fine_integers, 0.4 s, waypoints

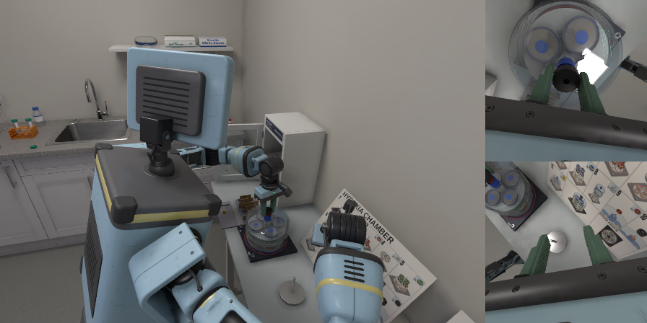R 427 -314 291, 43 39 -81, 66 -75 -1, 50. L 468 16 160, 0 -2 -100, -100 -1 0, 35. Base. Camera -72 -628 850, 47 74 -49, 85 -53 2
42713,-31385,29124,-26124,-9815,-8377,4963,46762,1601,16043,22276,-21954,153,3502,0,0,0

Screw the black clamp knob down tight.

42704,-31380,29119,-26125,-9815,-8376,4963,46767,1601,16143,13170,-28412,182,2893,-2,3,0
